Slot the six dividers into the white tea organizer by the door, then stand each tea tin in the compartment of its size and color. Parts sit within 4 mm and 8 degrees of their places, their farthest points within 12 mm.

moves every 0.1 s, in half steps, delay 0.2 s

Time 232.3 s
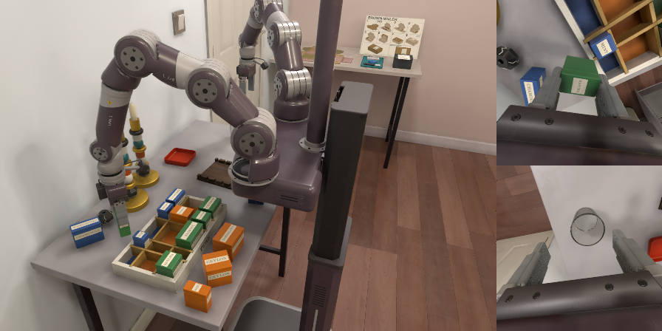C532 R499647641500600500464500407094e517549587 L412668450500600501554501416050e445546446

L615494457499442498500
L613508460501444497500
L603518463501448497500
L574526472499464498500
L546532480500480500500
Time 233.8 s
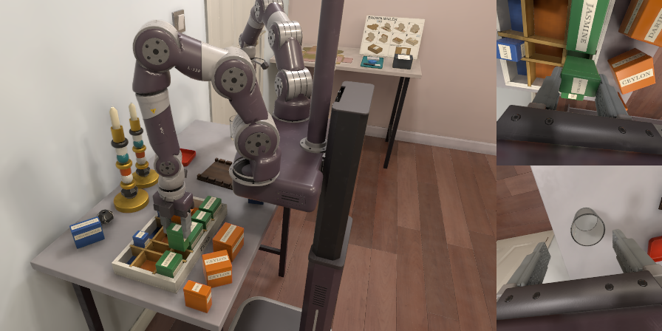C532 R499647641500600500464500407094e517549587 L450676437501600500594499466050e448550437

L501544497
L503534496
L504528498
L502516499
hold
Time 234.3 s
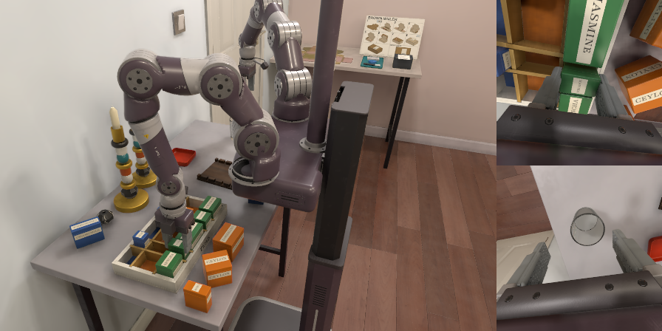C532 R499647641500600500464500407094e517549587 L450689437501600500594499466050e441563436

hold
L501500497
hold
hold
hold
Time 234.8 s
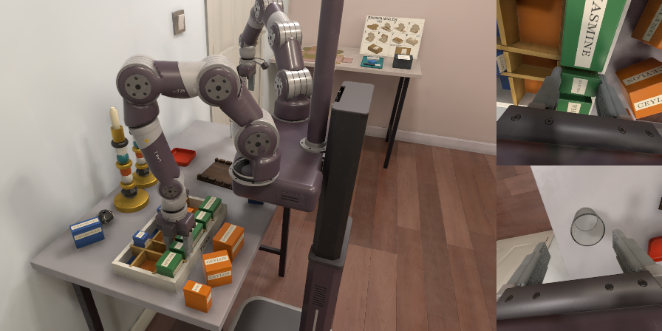C532 R499647641500600500464500407094e517549587 L450690437501600500594499466050e441563436

L502500499500500500510
L502500499500500500508
L501498497
L501486497
L499470498
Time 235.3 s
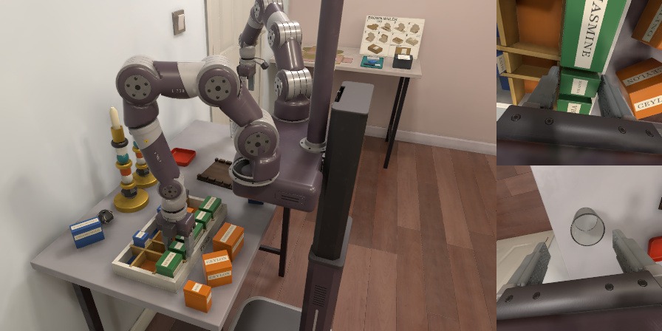C532 R499647641500600500464500407094e517549587 L450690437501600500594499466058e441563436

L490444503500504500500
L474422507500508500500
L446422517500514500500
L417438526500520500494
L395464533500526500500
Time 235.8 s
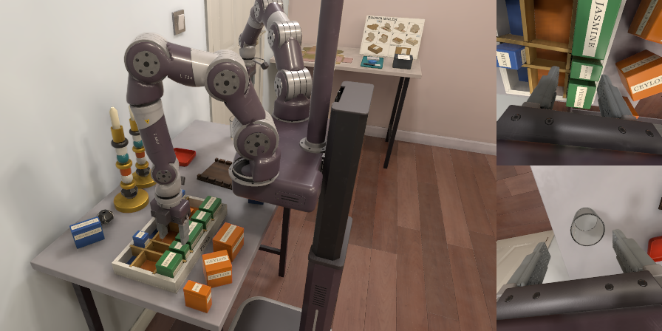C532 R499647641500600500464500407094e517549587 L444675439500600500592499461058e449548439

L383486535500528500500
L384498537502530499500
L386498536502528499500
L386498536501528502500
L385498536501530502500
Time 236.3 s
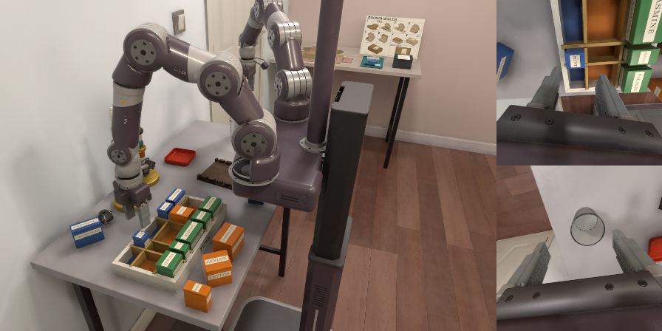C532 R499647641500600500464500407094e517549587 L415671448502600500580498440052e443550446

L385500536501530502500
L386504536501528502500
L392526535501528502500
L399548531502526504500
L424554523502518504500
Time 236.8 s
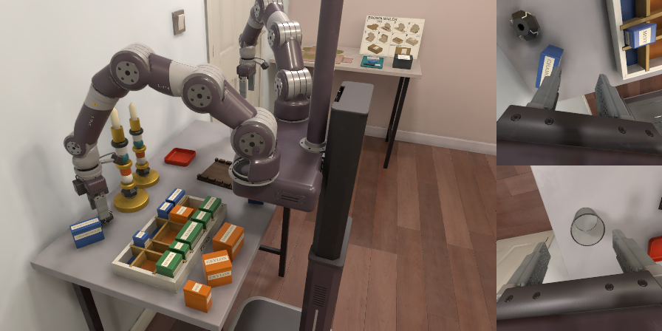C532 R499647641500600500464500407094e517549587 L385673458502600499561498421052e432565452

L455546513501512502500
L480528506
hold
hold
L503500496501500502500
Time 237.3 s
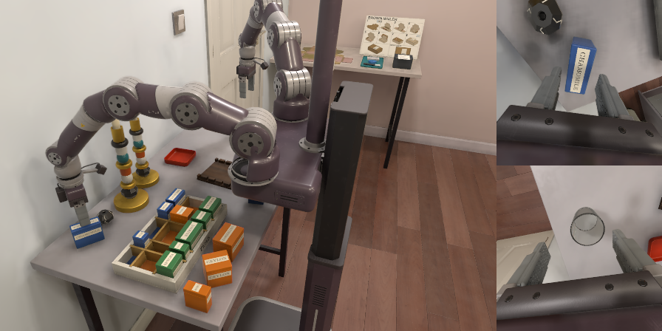C532 R499647641500600500464500407094e517549587 L373682462502600500553499415052e426581454

L501500497
hold
hold
L502518499
L502536499
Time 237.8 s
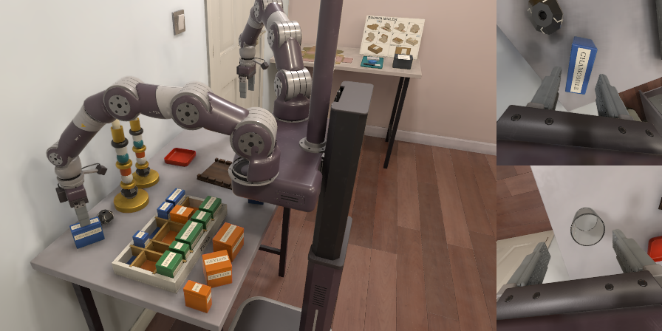C532 R499647641500600500464500407094e517549587 L373682462501600500553499415052e426581454

L504544498
L501538497
L501524497
hold
L504498498
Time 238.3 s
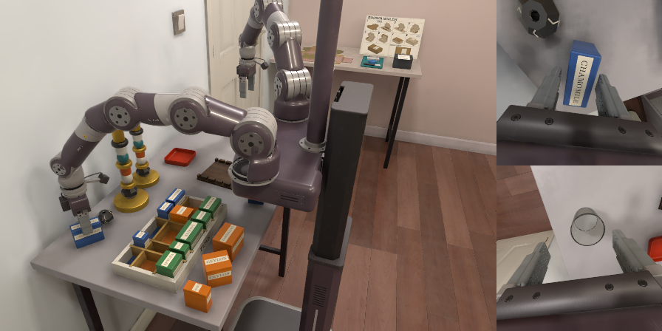C532 R499647641500600500464500407094e517549587 L373692462501600500553499415052e425589454

L504498498500500500460
L502498499500500500460
L501498497501500502460
L501500497501500502490
L501498497500500500490
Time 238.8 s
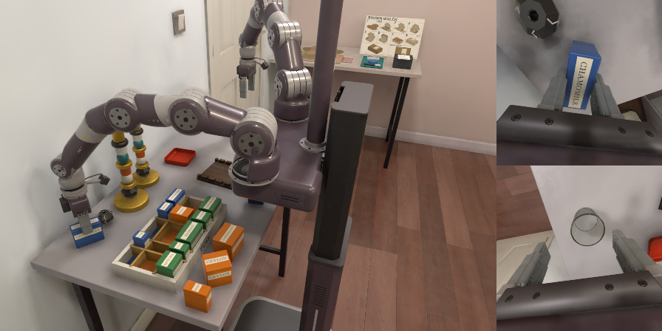C532 R499647641500600500464500407094e517549587 L373691462501600500553500415037e425588454

L502498499500500500490
hold
hold
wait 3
L501484497
L503466496
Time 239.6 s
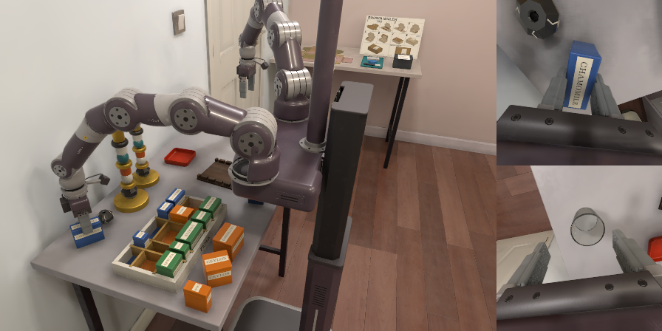C532 R499647641500600500464500407094e517549587 L373691462501600500553500415037e425588454

L511438499500496500500
L527416499500492500500
L559408500499480498500
L590414502501468497500
L613440503501460497500
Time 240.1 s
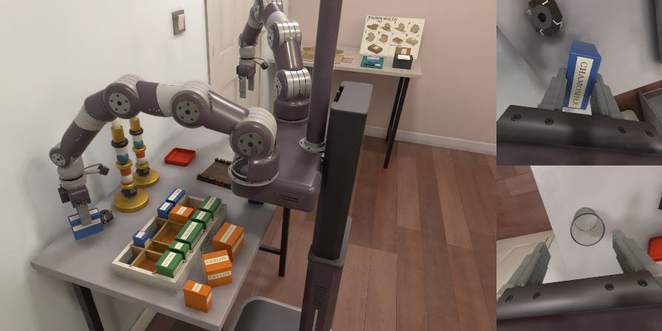C532 R499647641500600500464500407094e517549587 L377678462500600500557500418037e430571454

L620468504501458497500
L622488503499456498500
L621496501499456498500
L616500501501458497500
L606502503501462497500
